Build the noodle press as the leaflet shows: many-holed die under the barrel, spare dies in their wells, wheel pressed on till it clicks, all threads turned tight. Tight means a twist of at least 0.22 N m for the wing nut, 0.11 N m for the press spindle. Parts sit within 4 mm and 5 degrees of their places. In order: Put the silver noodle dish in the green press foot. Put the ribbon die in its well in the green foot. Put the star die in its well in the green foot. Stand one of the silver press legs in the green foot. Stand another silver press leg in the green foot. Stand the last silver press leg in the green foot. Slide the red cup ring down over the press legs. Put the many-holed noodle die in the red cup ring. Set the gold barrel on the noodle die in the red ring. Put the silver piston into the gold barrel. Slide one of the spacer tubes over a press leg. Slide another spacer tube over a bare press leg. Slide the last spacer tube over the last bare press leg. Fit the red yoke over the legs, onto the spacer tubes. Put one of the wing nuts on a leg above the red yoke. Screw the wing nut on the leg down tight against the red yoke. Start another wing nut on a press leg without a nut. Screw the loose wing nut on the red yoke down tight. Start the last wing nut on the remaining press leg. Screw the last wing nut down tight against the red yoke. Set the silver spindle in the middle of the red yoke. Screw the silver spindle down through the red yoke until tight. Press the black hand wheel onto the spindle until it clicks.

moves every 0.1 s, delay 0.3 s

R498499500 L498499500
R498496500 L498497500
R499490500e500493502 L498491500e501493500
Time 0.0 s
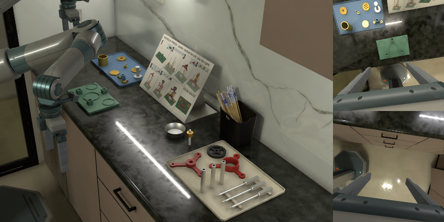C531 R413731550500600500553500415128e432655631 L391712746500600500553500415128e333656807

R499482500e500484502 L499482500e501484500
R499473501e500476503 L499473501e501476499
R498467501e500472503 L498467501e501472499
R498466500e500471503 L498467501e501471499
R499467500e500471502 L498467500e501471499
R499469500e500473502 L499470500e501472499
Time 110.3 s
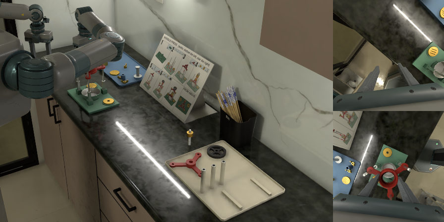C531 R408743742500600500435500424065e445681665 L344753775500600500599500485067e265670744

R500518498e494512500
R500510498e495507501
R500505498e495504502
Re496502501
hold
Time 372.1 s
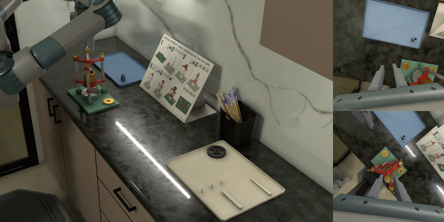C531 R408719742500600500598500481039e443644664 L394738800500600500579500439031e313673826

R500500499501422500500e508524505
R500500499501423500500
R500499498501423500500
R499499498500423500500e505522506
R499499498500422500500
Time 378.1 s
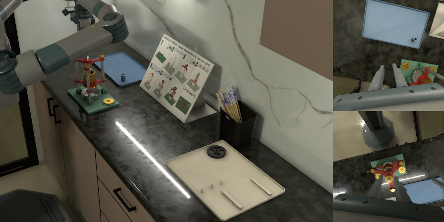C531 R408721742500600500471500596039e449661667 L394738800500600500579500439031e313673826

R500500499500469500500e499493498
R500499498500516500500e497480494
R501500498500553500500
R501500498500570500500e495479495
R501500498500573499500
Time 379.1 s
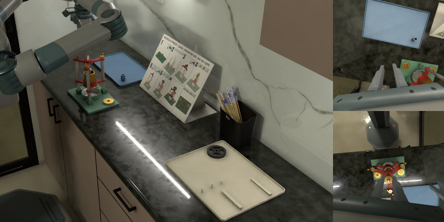C531 R408722742499600500467500594027e448658667 L394738800500600500579500439031e313673826

R501500497499581500500e491478498
R501500496499581500500
R501500496499582500500e487473499
R501500496498582500500e486474500
R501500496498582500500e484473501
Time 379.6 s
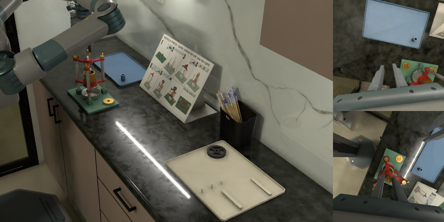C531 R408722743499600501574500568027e446651665 L394738800500600500579500439031e313673826

R500500496498581500500e483473501
R500500496499581500500e482473501
R500500496499581500500e480472502
R500500496499581500500e478472502
R499500496499582500500e475471503
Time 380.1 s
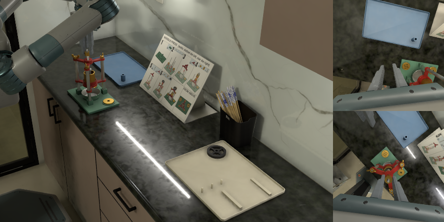C531 R408723743500600500593500464027e440640664 L394738800500600500579500439031e313673826

R499500496499582500500e473471504
R499500496499582500500e470471506
R499500497499570500500e473476506
R499499497499547500500
hold
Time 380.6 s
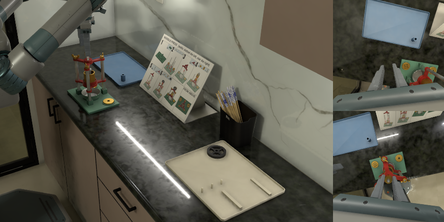C531 R408723742500600500508500400027e431628665 L394738800500600500579500439031e313673826

hold
hold
hold
R499499497500477500512
R499499497500452500500e522521500
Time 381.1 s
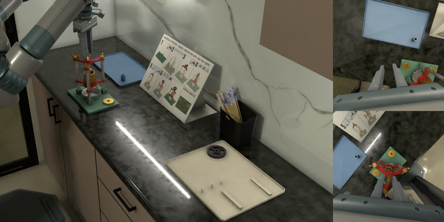C531 R408724742500600500458500409027e424621665 L394738800500600500579500439031e313673826

R499499498500432500500
R501499499500425500500e529532500
R501500499500423500500
R500499499500422500500e525533501
R499499499500422500500
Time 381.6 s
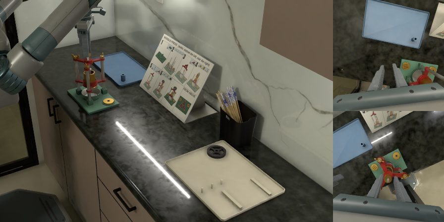C531 R408723742500600500508500400039e429625665 L394738800500600500579499439031e313673826

R499499498500421500500e520531503
R500500498500422500500
R500500498500421500500e516529503
R500500498500422500500
R500499499500421500500e512527504
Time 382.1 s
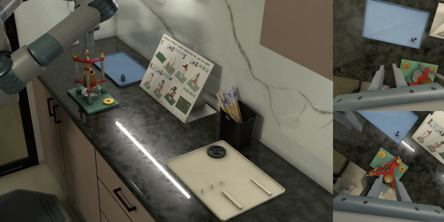C531 R408723742500600500592500461039e439638664 L394738800500600500579500439031e313673826

R500499499500422500500
R500499499501422500500e510526504
R499500498501422500500
R500500498501421500500e508523504
R499499498500421500500
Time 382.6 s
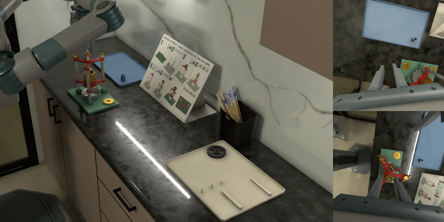C531 R408724742500600499577501564039e445649666 L394738800500600500579500439031e313673826

R500499499500421500500
R499499499500421500500e506523505
R500499499501422500500
R500499498500422500500e504520505
R499500498500430500461
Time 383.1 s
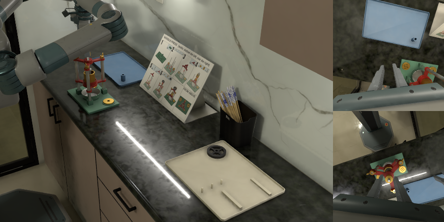C531 R408723742500600499478500597039e448658667 L394738800500600500579500439031e313673826

R499500498500469500500
R500501498500515500500e500498499
R500501498500552500500
R500501497500570500500e497484496
R500501497500576500500
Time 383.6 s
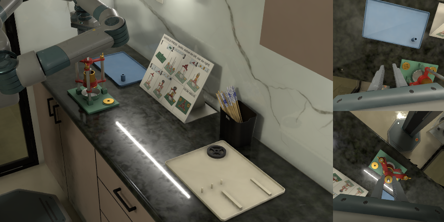C531 R408723742500600500412500548027e449666669 L394738800500600500579499439031e313673826

R501501497500577500500e495481496
R501501497500578500500
R501501497499579500500e493479497
R501501497499581500500
R501501497499581500500e491477498
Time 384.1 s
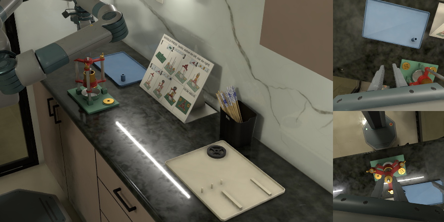C531 R408724742500600500486500599027e448660667 L394739800500600500579500439031e313673826

R501501497499581500500
R500501497499581500500e489476499
R500501497499582500500
R500501496499582500500e486474500
R500501496499582500500e485474501
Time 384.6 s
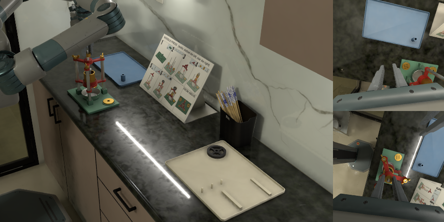C531 R408724742500600500582500557027e445651665 L394738800500600500579500439031e313673826

R500501496499581500500e483473501
R500501496499581501500e482473502
R500501496499581501500e480473503
R500501497499582501500e478472504
R500501497499582500500
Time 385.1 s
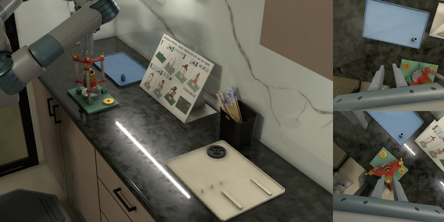C531 R408725742500600501587500451027e440640665 L394738800500600500579500439031e313673826

R500501497499582500500e473472506
R500501497499580500500
R500501497499564500500
R500500497499540500500
R500500497
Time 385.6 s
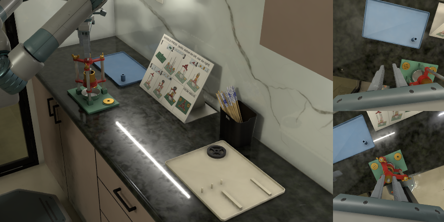C531 R408725742500600500495500400027e431628665 L394738800500600500579500439031e313673826

hold
hold
hold
R500500497499475500512e509510502
R500500497499450500500
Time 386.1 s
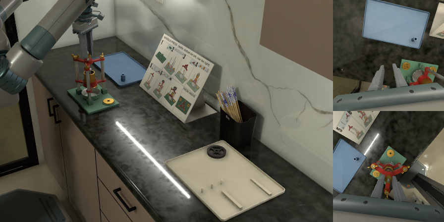C531 R408725742500600500451500413027e425622666 L394738800500600500579500439031e313673826

R500500498500430500500e527529499
R500499499500423500500
R500499499500421500500e527533499
R500499499500420500500
R499499499500420500500e522532501
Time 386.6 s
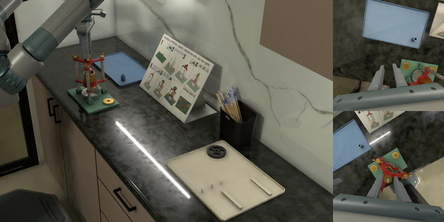C531 R408726742500600500502500400039e430627665 L394738800500600500579500439031e313673826

R499499498500420501500
R500499498500420501500e517530502
R500500498500420500500
R500500499501420500500e514528503
R499500499501420500500
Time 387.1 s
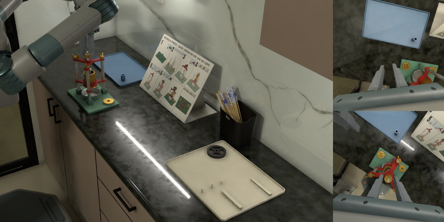C531 R408725742500600499591500458039e439639665 L394738800500600500579500439031e313673826

R500499498501420500500e511527504
R500499498500420500500
R500499498500421500500e508524504
R499499499500422500500
R500500499501423500500e507522504
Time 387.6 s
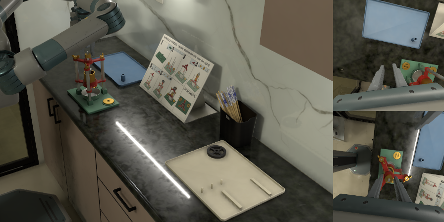C531 R408726742500600500578500563039e445651666 L394738800500600500579500439031e313673826

R499500499501424500500
R500499498501424500500
R500500498500424500500e504520505
R500499498500424500500
R499499499500424500461
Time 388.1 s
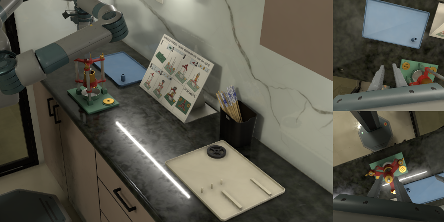C531 R408726742500600500480500598039e448660667 L394738800500600500579499439031e313673826

R499499498500453500500
R500500498500499500500e500500500
R500501498500541500500e499491497
R500501498500565500500
R500501498500574500500e497485496
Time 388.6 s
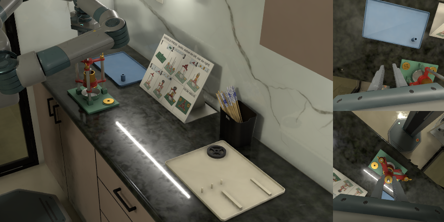C531 R408725742500600499410500544027e450667669 L394738800500600500579499439031e313673826

R501501498500576500500
R501501497500577500500e496482496
R501501497500578500500
R501501497499580500500e494479497
R501501497499581500500
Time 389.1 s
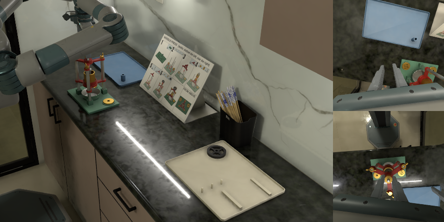C531 R408726742500600500475500597027e449662668 L394738800500600500579500439031e313673826

R501501497499581499500
R501501497499581499500e490477499
R501501497499581500500
R500501496499581500500e487474500
R500501496499581500500e486474501
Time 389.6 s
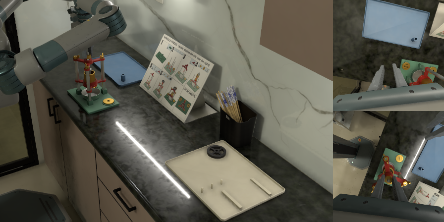C531 R408726742499600500575500566027e447654666 L394738800500600500579500439031e313673826

R500501496499581500500e484473501
R500501496499581500500e483474502
R500501496499581500500e482474503
R500501496499581501500e480473503
R500501496499580501500e478473504
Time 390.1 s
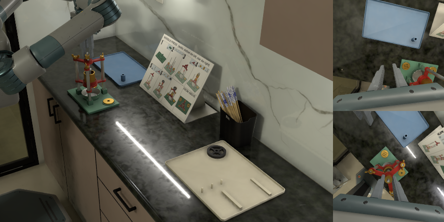C531 R408727742500600501592500461027e442643665 L394738800500600500579500439031e313673826

R499501496499581501500e476472505
R499501497499581500500e474472506
R499501497499572500500
R500500497499549500500
hold
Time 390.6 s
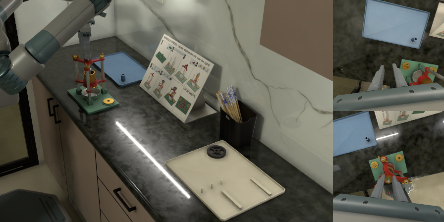C531 R408727742500600500506500400027e433631665 L394738800500600500579500439031e313673826

hold
hold
hold
R499500497499477500512e509511502
R499500497499452500500
